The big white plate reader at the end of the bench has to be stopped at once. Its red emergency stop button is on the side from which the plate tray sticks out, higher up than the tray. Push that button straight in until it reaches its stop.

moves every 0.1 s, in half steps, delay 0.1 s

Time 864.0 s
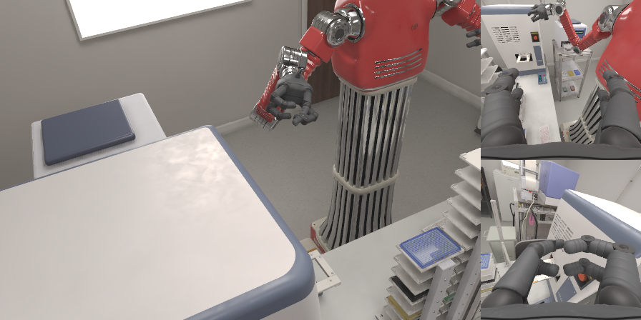C538 R518642459486519403405470508000t500500647i518511608m482511608r482488608e509698561 L673643548406529482482501598126t518574647i518426647m482426647r482574647e747679617

R474580485502536496500
R471578486502534496500e552540513
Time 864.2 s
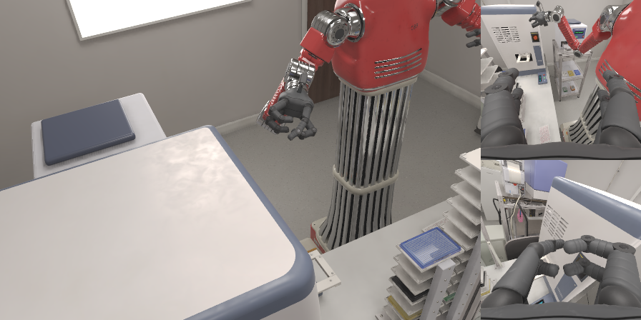C538 R515651457474520406406472520000t500500647i518511608m482511608r482488608e515703563 L673643548406529482482501598126t518574647i518426647m482426647r482574647e747679617

R471580486502536496500e553536511
R467580485502536496500e555532503
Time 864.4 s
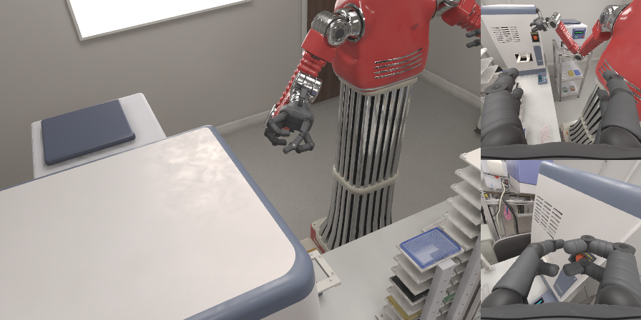C538 R511660456463521410409473531000t500500647i518511608m482511608r482488608e520707564 L673643547406529482482501598126t518574647i518426647m482426647r482574647e747679618

R463578484501536494500e555530497
R461572480500536496500e553522489
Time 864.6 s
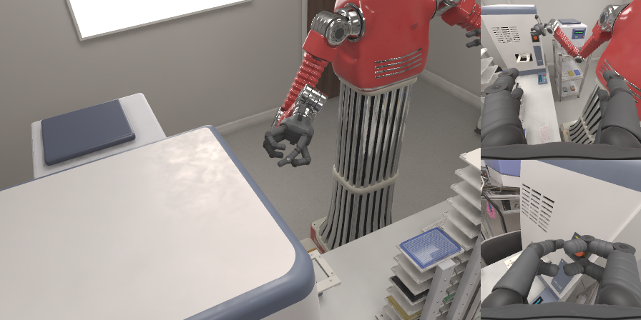C538 R508667454453522414413474541000t500500647i518511608m482511608r482488608e523709564 L673643548406529482482501598126t518574647i518426647m482426647r482574647e747679618

R455570479502536496500e549514482
R450560479502534496500e541506476
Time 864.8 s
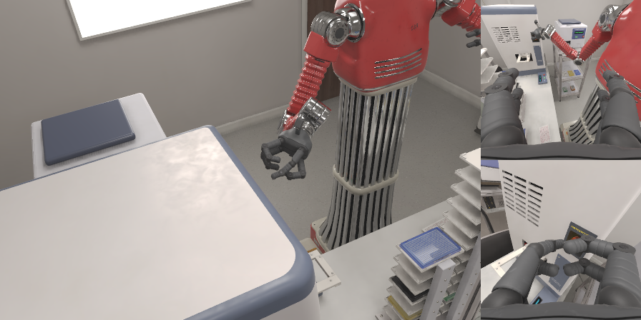C538 R504675452443523421418476552000t500500647i518511608m482511608r482488608e529711563 L673643548406529482482501598126t518574647i518426647m482426647r482574647e747679617

R452548480502530496500e531500471
R457534483502524496500
